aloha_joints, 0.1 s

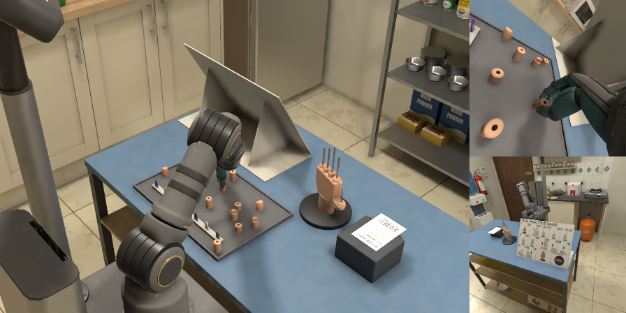R joints -9 43 26 98 7 9 -38, 481 303 38, 0 0 -100, 58 81 0, 12, tips 13 26 104, 20 50 105, 6 51 105. Torso joints 575. Base. Camera -356 -737 1111, 52 61 -59, 76 -65 0
[-0.153, 0.749, 0.448, 1.719, 0.122, 0.159, -0.660, 0.15, 0.013, 0.026, 0.104, 0.020, 0.050, 0.105, 0.006, 0.051, 0.105, 0.575, 0.000, 0.000, 0.000]

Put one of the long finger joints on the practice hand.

[-0.151, 0.694, 0.450, 1.727, 0.130, 0.200, -0.645, 0.00, 0.013, 0.030, 0.103, 0.019, 0.048, 0.105, 0.005, 0.047, 0.104, 0.575, 0.000, 0.000, 0.000]
